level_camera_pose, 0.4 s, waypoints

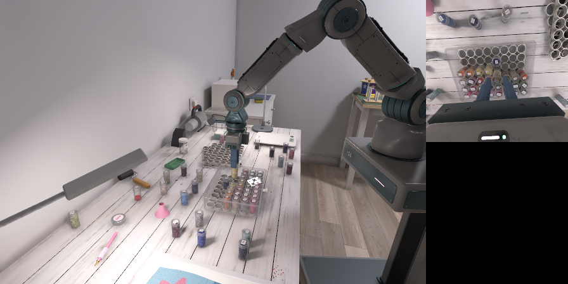R 77 403 808, 0 100 0, 27 0 96, 26. Base. Camera 1276, 0 37 93, 100 0 0
R519601452500600500527500596026 B500500500

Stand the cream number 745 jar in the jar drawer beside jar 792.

R519610452500600500527500596022
